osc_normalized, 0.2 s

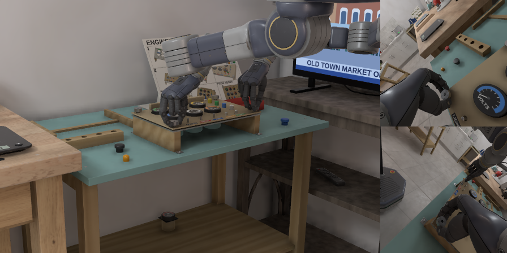R 576 -159 92, 0 -1 -100, -23 97 -1, 17, tips 13 29 124, 24 61 126, 6 61 125, -10 40 63, -21 39 57. L 577 160 91, 0 1 -100, -8 -100 -1, 18, tips 16 -30 124, 24 -62 125, 6 -63 126, -10 -41 63, -21 -40 57. Base. Camera -641 1024 500, 77 -58 -27, -60 -80 1

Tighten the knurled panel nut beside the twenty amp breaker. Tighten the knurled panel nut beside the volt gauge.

[-0.002, -0.004, 0.001, -0.004, 0.004, -0.609, 0.96, 0.002, 0.007, -0.002, 0.001, -0.006, 0.000, 0.002, -0.011, -0.005, 0.000, 0.000, -0.008, 0.000, 0.004, -0.011, 0.003, 0.004, 0.001, 0.002, 0.002, -0.617, 0.94, 0.001, -0.012, -0.008, 0.000, 0.008, -0.004, 0.000, 0.000, 0.000, 0.000, 0.000, -0.013, 0.000, 0.000, 0.000, 0.000, 0.000, 0.000]
